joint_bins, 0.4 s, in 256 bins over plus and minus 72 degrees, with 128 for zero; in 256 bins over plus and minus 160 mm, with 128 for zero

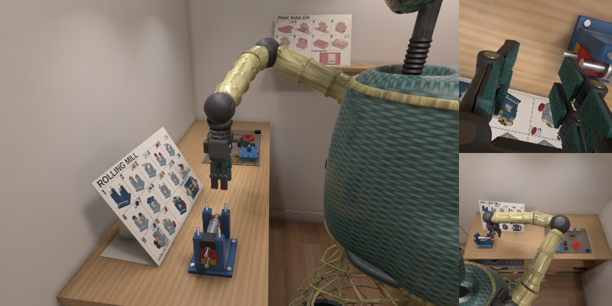R joints 109 9 81 118 104 76 -96, 470 196 184, 0 1 -100, -37 93 1, 44. Torso joints 656. Base. Camera 44 771 624, 51 -74 -44, -83 -56 -1

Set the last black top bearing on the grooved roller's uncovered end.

127 150 121 136 123 127 118 100 128 128 128 128
